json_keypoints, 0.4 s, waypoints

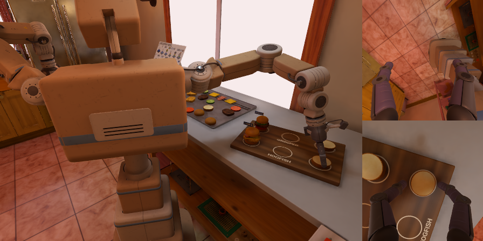R -181 -703 54, -18 -29 -94, -86 51 0, 67, tips 0 -43 146, 0 41 146. L 330 369 210, 0 0 -100, 0 -100 0, 126, tips 0 75 146, 0 -74 147. Base. Camera -713 -129 572, 87 -9 -49, -13 -99 -5
{"right": {"points": [-160.2, -668.1, 167.0, -143.8, -725.7, 54.2, -218.7, -681.1, 54.2], "thumb": [0.0, -42.7, 145.9], "index": [0.0, 41.1, 146.5]}, "left": {"points": [330.0, 368.8, 329.9, 329.8, 295.8, 209.9, 329.7, 441.9, 209.9], "thumb": [0.0, 74.5, 146.0], "index": [0.0, -74.1, 146.5]}, "base": [0.0, 0.0, 0.000]}

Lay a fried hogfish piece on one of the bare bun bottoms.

{"right": {"points": [-96.1, -661.9, 215.0, -71.7, -717.2, 101.7, -154.8, -678.4, 101.9], "thumb": [0.0, -45.2, 145.8], "index": [0.0, 44.3, 146.0]}, "left": {"points": [330.0, 369.1, 329.7, 329.9, 295.9, 209.8, 329.9, 442.0, 209.7]}}
